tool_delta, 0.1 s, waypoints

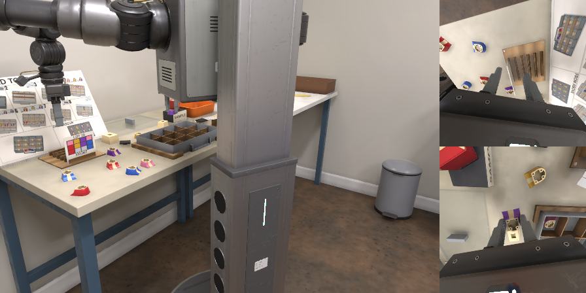R -215 340 1468, 0 100 1, 94 1 -34, 31. L -512 274 1011, 0 100 0, -49 0 87, 46. Base. Camera 425, 0 33 94, 100 -1 0

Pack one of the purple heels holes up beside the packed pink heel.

R487508485500499520495 L500500500500501500500
